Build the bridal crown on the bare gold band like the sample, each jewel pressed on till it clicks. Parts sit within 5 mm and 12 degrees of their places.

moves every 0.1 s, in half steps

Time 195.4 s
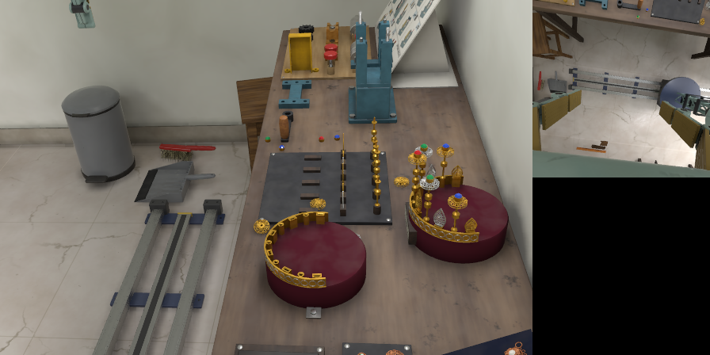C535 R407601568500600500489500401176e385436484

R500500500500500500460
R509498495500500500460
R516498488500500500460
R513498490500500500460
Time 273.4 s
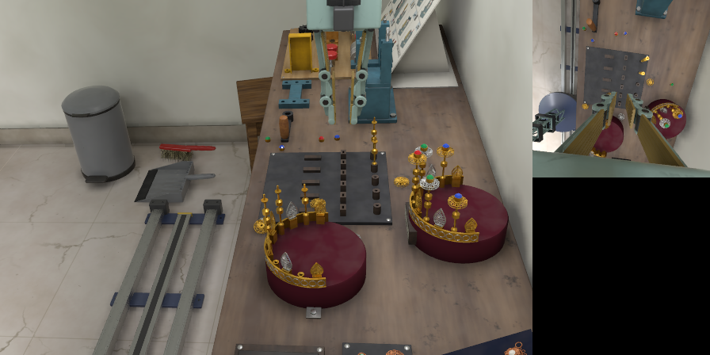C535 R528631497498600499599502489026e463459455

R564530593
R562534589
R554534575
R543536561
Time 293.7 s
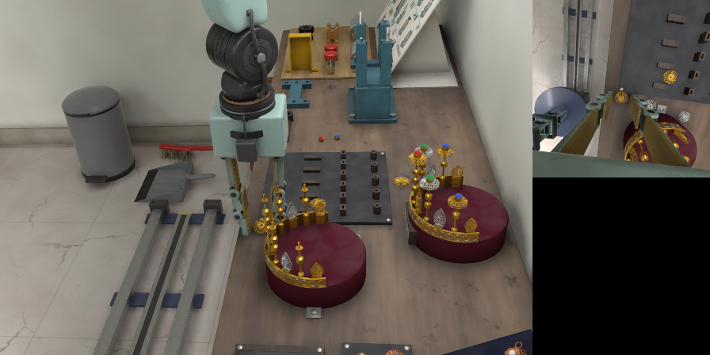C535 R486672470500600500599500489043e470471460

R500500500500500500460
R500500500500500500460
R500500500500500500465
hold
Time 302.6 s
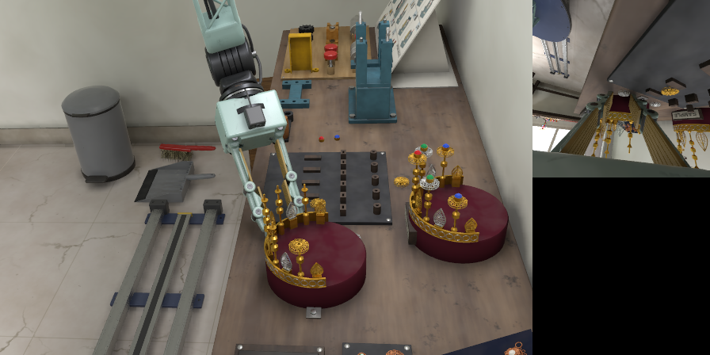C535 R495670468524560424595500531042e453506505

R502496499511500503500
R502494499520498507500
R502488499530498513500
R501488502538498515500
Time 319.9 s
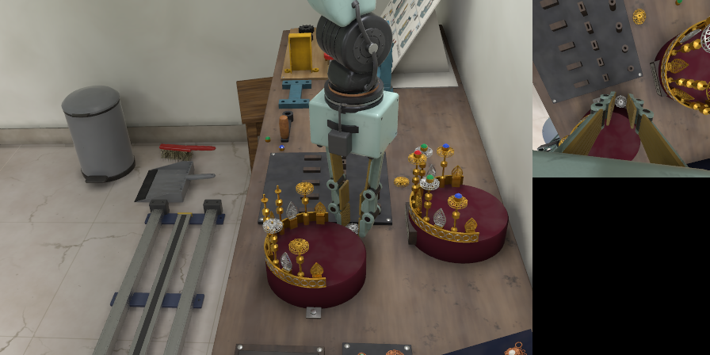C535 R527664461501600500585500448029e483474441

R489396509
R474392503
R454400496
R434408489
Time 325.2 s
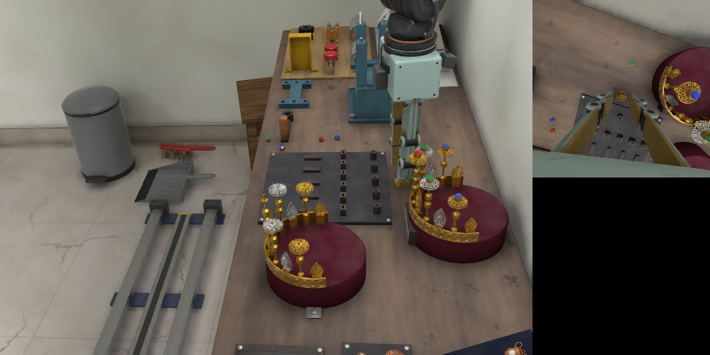C535 R556665501500600500507500400042e486494460

R498526501
R500530500
R500524500
R500518500
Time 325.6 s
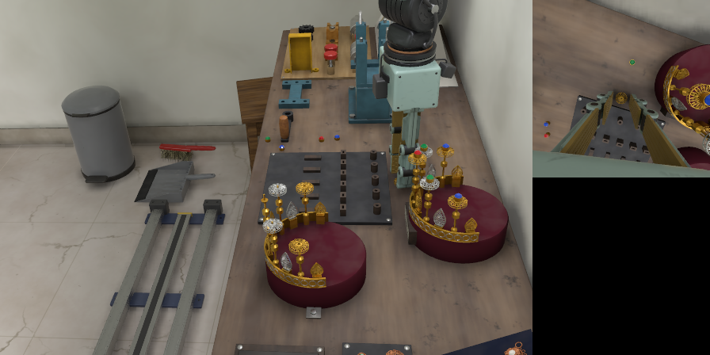C535 R556670501500600500507500400042e488498461

R500516500
hold
R500502500
hold
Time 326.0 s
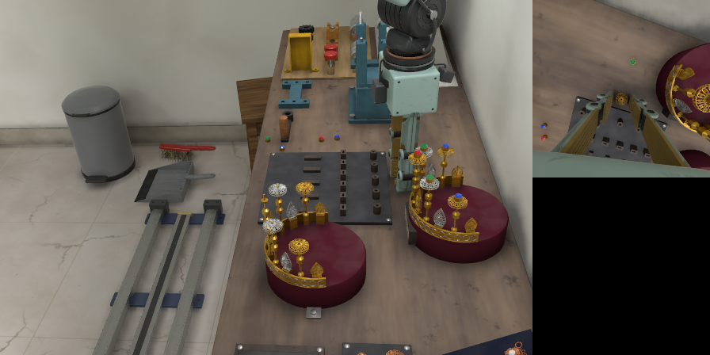C535 R556672501500600500507500400042e488499461

R500502500500500500490
R500502500500500500490
R500502500500500500490
R500502500500500500462
hold
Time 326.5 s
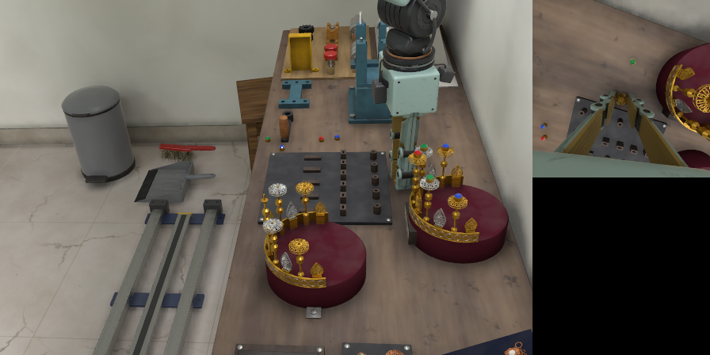C535 R556672501500600500507500400029e488499461

hold
R500498500
R500486500
R498466497
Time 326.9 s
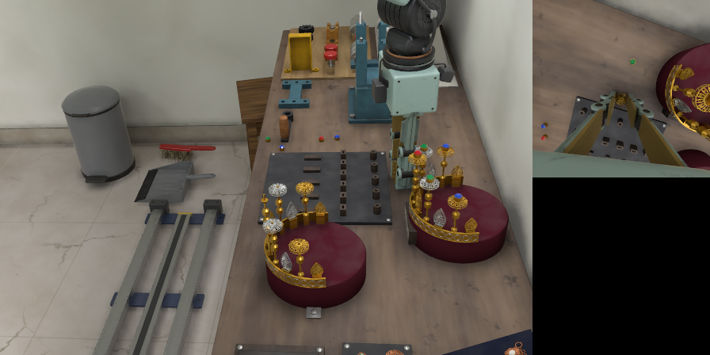C535 R556671501500600500507500400028e488499461

R486436487
R472418475
R454414459
R441422448
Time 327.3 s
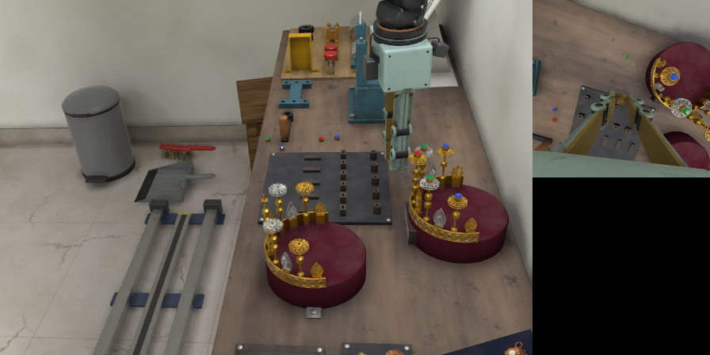C535 R550656496502600501507501400028e481482456

R433432442
R428438437
R425446437
R424450435
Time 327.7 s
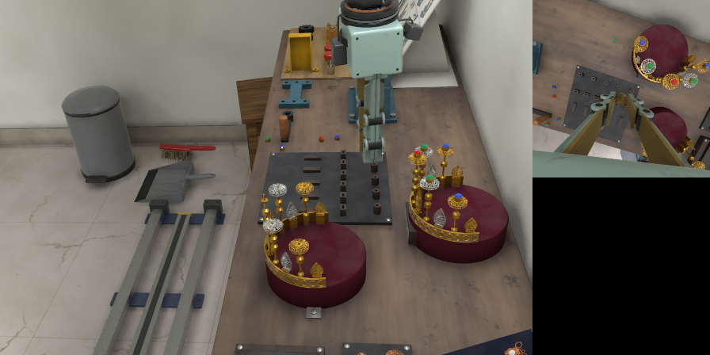C535 R535642483502600501507501400028e471463447

R422454431
R421458430
R421464430
R419466429
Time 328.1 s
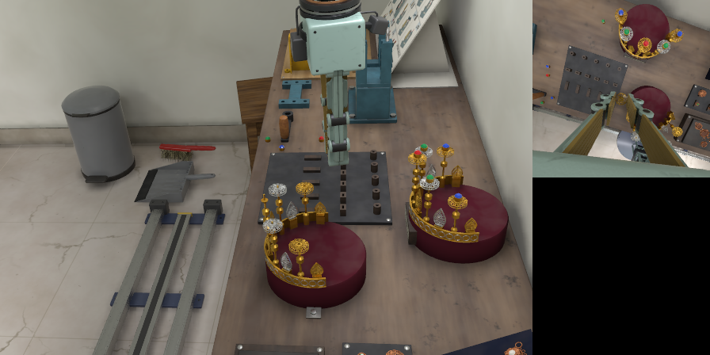C535 R519633468502600501507501400028e461448438

R419470429
R419474429
R420480431
R424486435
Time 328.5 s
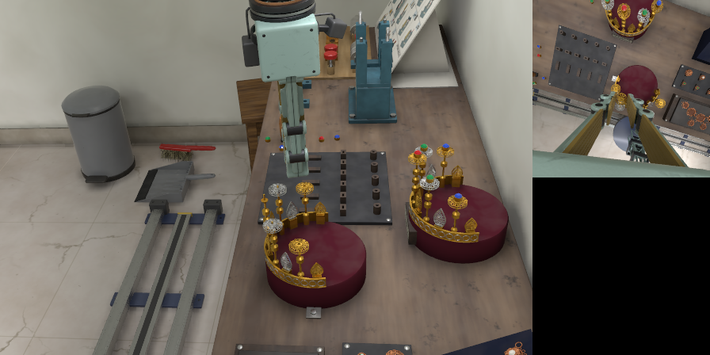C535 R501627453502600501507501400028e452437429

R436498444
R452506456
R469514474
R486516487
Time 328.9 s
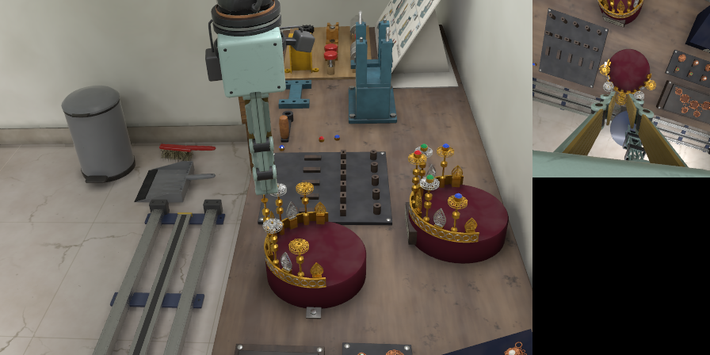C535 R491628443501600501506501400028e449434425

hold
R500504500
hold
hold
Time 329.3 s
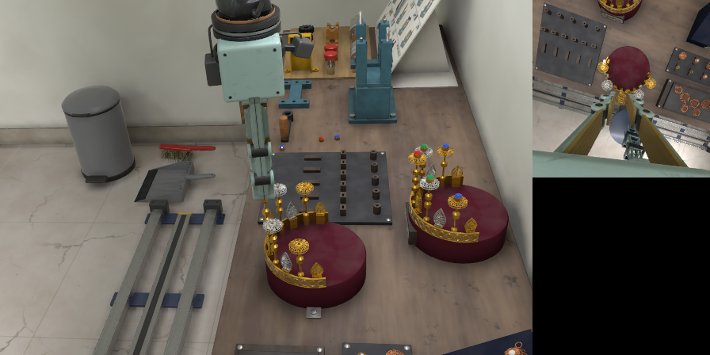C535 R490629443500600500507500400028e450435426

R499506498
R500514500
R500518500
R500514500
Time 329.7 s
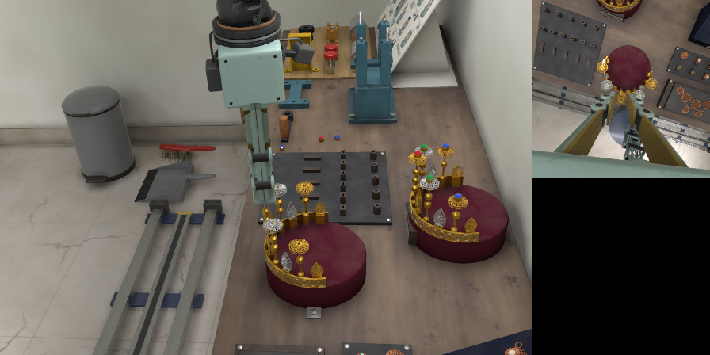C535 R490632443500600500507500400028e452437426

R500512500
R500512500
R500508500
hold
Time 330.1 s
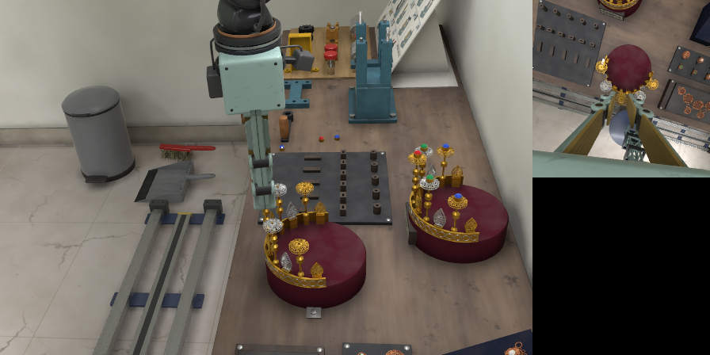C535 R490634443500600500507500400028e453438427

hold
hold
R500502500500500500514
hold
hold
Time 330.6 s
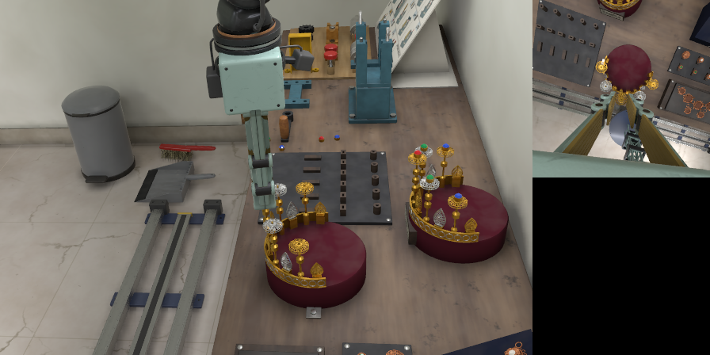C535 R490634443500600500507500400031e454438427

hold
hold
hold
R500492500
R500478500
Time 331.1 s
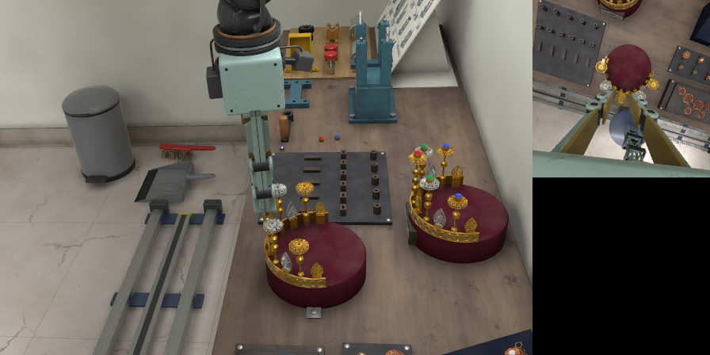C535 R490633443500600500507500400043e453438427

R500464516500498500483
R504460544500494500500
R505470573500486500500
R506488596500478500500
